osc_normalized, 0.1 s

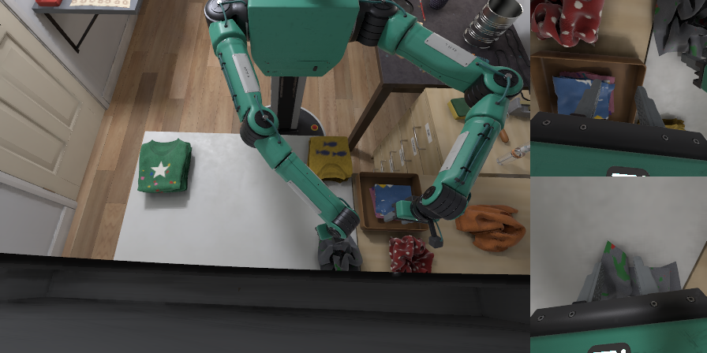R 707 129 20, 0 -1 -100, -29 96 -1, 41. L 678 325 147, 0 -10 -99, -9 -99 10, 48. Base. Camera 865 -85 970, -37 -2 -93, -2 100 -1

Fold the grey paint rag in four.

[0.000, 0.000, -0.012, 0.000, 0.000, 0.000, 0.07, 0.000, 0.000, 0.000, 0.000, 0.000, 0.000, 0.11, 0.000, 0.000, 0.000]
